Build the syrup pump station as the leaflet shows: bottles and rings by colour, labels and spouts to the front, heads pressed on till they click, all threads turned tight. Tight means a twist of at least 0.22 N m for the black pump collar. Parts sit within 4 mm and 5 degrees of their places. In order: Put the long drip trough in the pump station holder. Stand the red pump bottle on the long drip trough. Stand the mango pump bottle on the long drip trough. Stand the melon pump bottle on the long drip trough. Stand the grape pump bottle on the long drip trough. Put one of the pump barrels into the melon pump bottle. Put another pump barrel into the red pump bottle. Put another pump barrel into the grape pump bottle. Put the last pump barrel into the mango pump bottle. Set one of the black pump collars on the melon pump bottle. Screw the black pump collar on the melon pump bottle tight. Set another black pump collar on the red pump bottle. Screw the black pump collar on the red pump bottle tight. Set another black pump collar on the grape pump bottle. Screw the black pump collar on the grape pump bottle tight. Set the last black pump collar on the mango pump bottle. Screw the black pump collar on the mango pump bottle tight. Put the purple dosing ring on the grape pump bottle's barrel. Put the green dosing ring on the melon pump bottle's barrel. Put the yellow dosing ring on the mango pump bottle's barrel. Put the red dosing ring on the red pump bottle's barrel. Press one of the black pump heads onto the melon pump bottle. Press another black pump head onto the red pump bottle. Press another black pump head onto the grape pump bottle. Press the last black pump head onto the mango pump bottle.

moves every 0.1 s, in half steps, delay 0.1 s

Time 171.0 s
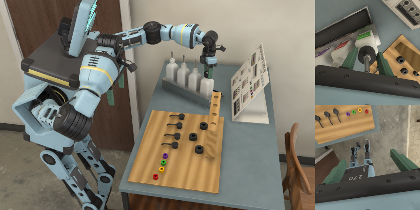C536 R451685520500600500478500402110e425667457 L557746646500600500529500404047e484690670

L500500500499392501500
L500500500499392501500
L500502500500390500500
L500500500500390500500
L500500500500392500500
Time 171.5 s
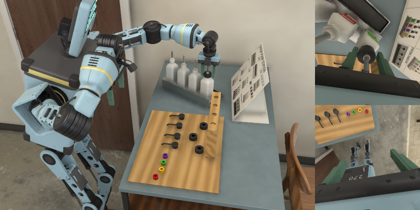C536 R451685520500600500478500402110e425667457 L558747646500600500597500477047e484689670

L500500500500392500500
L500500500499390501500e500490497
L500500500499390501500
L500498500500392500500
L500500500500392500500
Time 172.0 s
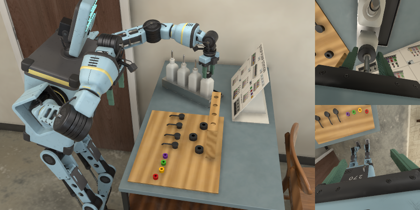C536 R451685520500600500478500402110e425667457 L558747646500600500569500573047e484688669

L500500500500390500500
L500500500500392500500
L500500500500392500500
L500500500500390500500
L500500500500390500500e501490496
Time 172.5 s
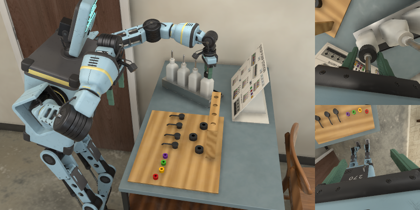C536 R451685520500600500478500402110e425667457 L557747646500600500472500596047e484687670

L500500500499392501500
L500500500499392501500
L500500500501390501500
L500498500501390501500
L500500500500392500500
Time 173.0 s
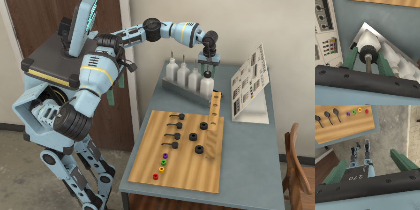C536 R451685520500600500478500402110e425667457 L558746646500600500403500524047e484685668

L500500500500392500500
L500500500500390500500e500488494
L499500499500398500500
L499500499500438500500
hold
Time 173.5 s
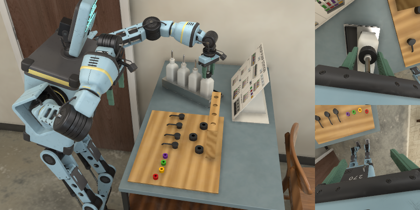C536 R451685520500600500478500402110e425667457 L557746646500600501425501433047e484683668

hold
L500500500499500501483
hold
hold
hold
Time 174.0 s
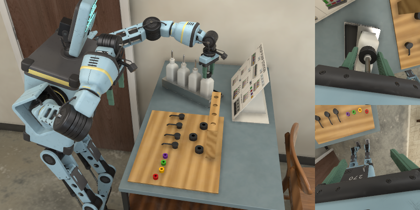C536 R451685520500600500478500402110e425667457 L558746646500600500428500431047e484683667

hold
hold
hold
hold
L501500501500508500500
L501500501501546499500
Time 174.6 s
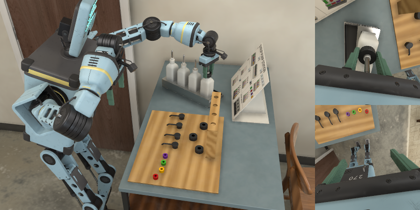C536 R451685520500600500478500402110e425667457 L557746646500600500427500431040e484683667

L500502500501588499500
L501502501501606499500
L501502501501608499500
L501502501500608497500
L501502501500610497500
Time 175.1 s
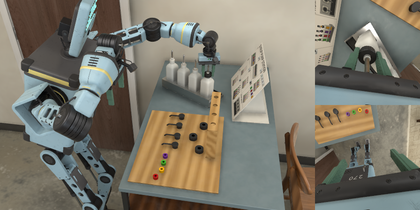C536 R451685520500600500478500402110e425667457 L557746646499600500400499510040e484685668

L504502501501610499500
L504502501500608497500
L503502500500608497500
L503502500500610497500e497498503
L503502500500610497500
